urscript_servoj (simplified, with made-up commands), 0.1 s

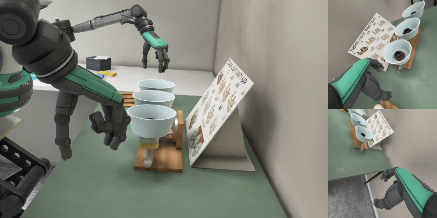R joints 111 100 -73 104 116 -83 -35, 424 -441 233, 1 -1 -100, 74 67 0, 62, tips 14 8 124, 23 85 125, 6 85 126, -10 40 66, -22 39 60. L joints 144 91 -113 101 111 -75 -29, 485 409 195, 0 -1 -100, -77 64 0, 70, tips 15 -4 124, 24 -89 126, 6 -90 126, -10 -41 66, -21 -39 60. Torso joints 157. Base. Camera 534 -945 457, 0 95 -30, 100 2 6
right: servoj([1.9390, 1.7461, -1.2735, 1.8083, 2.0239, -1.4528, -0.6064])
right: rq_move(91)
right: set_thumb([0.014, 0.008, 0.124])
right: set_index([0.023, 0.085, 0.125])
right: set_middle([0.006, 0.085, 0.126])
right: set_ring([-0.010, 0.040, 0.066])
right: set_little([-0.022, 0.039, 0.060])
left: servoj([2.5142, 1.5943, -1.9695, 1.7595, 1.9339, -1.3065, -0.5107])
left: rq_move(69)
left: set_thumb([0.015, -0.004, 0.124])
left: set_index([0.024, -0.089, 0.126])
left: set_middle([0.006, -0.090, 0.126])
left: set_ring([-0.010, -0.041, 0.066])
left: set_little([-0.021, -0.039, 0.060])
set_torso([0.157])
set_base([0.000, 0.000, 0.0000])

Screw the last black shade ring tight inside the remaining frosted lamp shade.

right: set_thumb([0.015, 0.008, 0.124])
right: set_ring([-0.010, 0.041, 0.065])
right: set_little([-0.021, 0.039, 0.060])
left: servoj([2.5024, 1.6762, -1.9145, 1.8204, 1.7209, -1.2904, -0.2066])
left: rq_move(68)
left: set_index([0.024, -0.089, 0.125])
left: set_middle([0.006, -0.089, 0.126])
left: set_ring([-0.010, -0.040, 0.066])
set_base([0.000, 0.000, 0.0002])
